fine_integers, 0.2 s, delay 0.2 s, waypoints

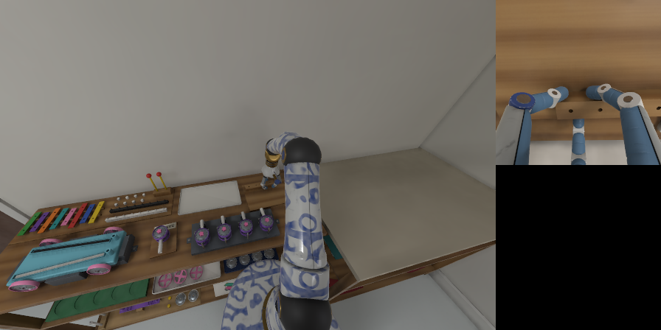R 589 -113 807, -1 2 -100, 49 87 1, 35, tips 0 -25 145, 21 9 145, -24 15 146. Base. Camera 22 132 1486, 73 -17 -66, -22 -98 0
58932,-11302,80681,-7947,-30294,-220,3458,0,-2484,14524,2077,915,14501,-2428,1458,14603,0,0,0

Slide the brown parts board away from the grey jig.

61480,-11368,80681,-8002,-30287,-205,2062,0,-2031,14329,1322,1070,14302,-1337,658,14203,5,-81,8
